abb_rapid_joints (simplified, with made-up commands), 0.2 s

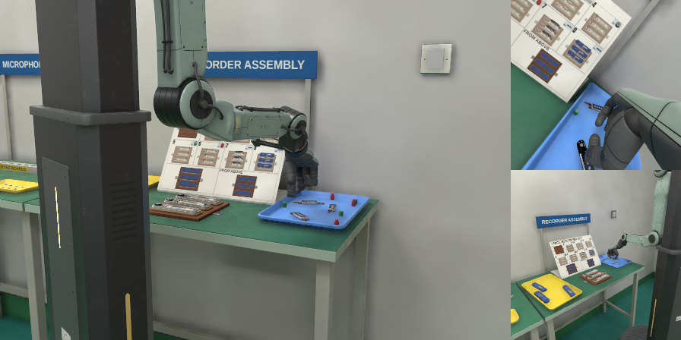R joints -7 -5 91 16 -49 -25, 526 121 53, 4 3 -100, 90 43 5, 8, tips 22 37 129, 24 75 130, 8 52 90, -13 49 80. Torso joints 831. Base. Camera -462 -854 399, 64 75 -19, 76 -65 1
MoveAbsJ [-7.3,-5.2,91.3,16.1,-49.1,-24.7], v10, fine, tool0;
g_MoveTo 7.7;
Set_thumb [22.2,37.0,129.0];
Set_index [23.8,75.3,130.3];
Set_middle [8.0,52.3,89.9];
Set_ring [-13.3,48.8,80.0];
Set_torso [830.8];
Set_base [0.0,0.0,0.0];

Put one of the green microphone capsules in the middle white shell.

MoveAbsJ [0.3,-0.1,86.0,21.1,-51.0,-34.0], v400, fine, tool0;
g_MoveTo 8.0;
Set_thumb [22.2,37.1,128.9];
Set_index [23.8,75.1,130.2];
Set_middle [8.0,52.7,90.3];
Set_ring [-13.3,48.8,80.1];
